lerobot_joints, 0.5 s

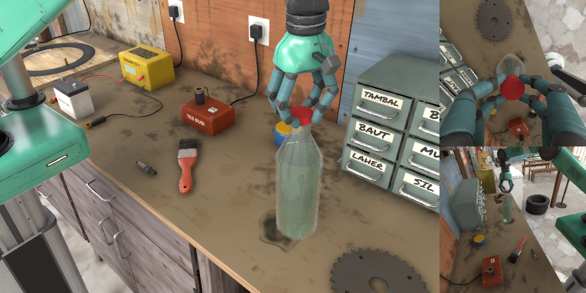R joints -41 48 55 1 76 159, 529 406 307, 1 2 -100, -48 -88 -2, 21, tips 20 -18 145, 18 18 145, -18 17 144, -18 -17 144. Torso joints 928. Camera 817 -86 643, -58 57 -58, 73 68 -6
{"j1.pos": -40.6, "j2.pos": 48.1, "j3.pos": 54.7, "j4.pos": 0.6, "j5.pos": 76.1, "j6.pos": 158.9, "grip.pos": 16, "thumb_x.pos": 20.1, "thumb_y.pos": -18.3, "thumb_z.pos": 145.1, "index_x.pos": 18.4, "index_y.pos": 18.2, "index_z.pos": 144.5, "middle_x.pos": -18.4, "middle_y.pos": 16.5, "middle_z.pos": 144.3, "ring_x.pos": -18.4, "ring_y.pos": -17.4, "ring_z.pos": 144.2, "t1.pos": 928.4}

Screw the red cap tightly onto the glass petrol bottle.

{"j1.pos": -40.6, "j2.pos": 48.7, "j3.pos": 54.4, "j4.pos": 0.2, "j5.pos": 76.5, "j6.pos": 159.0, "grip.pos": 4, "thumb_x.pos": 18.2, "thumb_y.pos": 3.2, "thumb_z.pos": 135.8, "index_x.pos": 18.4, "index_y.pos": -14.6, "index_z.pos": 126.5, "middle_x.pos": -18.4, "middle_y.pos": -18.1, "middle_z.pos": 123.6, "ring_x.pos": -18.4, "ring_y.pos": 14.7, "ring_z.pos": 129.2, "t1.pos": 928.2}
